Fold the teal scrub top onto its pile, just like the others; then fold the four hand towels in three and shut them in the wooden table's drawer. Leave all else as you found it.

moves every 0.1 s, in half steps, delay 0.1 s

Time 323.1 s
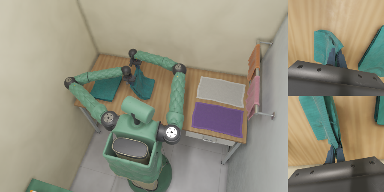C557 R448917603511599497404511527007e545846530 L434916553511599497405511528008e307863525

R507422495503514504500 L493424501501512503500e506474501
R507422495501514503500 L486422501501514503500
R505420496501514503500 L482420504503516504500
R503422495501516503500 L477420505503516504500
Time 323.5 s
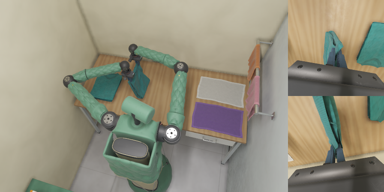C557 R450898603508600497408508539007e547839528 L431897554508600497408508539008e306857524

R506428494501516503500 L476428507501516503500
R504436493501514503500 L475436509501516503500
R503446495501516503500 L472446510503516504500
R503458495501520503500e488484500 L472460510503520504500e492492489
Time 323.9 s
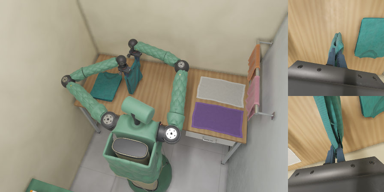C557 R450887602506600497412507548007e548833526 L425886556506600497413506548008e305854521

R502468492504526502500 L470468513501526503500e491496491
R500474488504530502500 L468474517501530503500e490500490
R498476487502536501500 L463478521504534502500
R495476484502538501500 L460478528504536502500
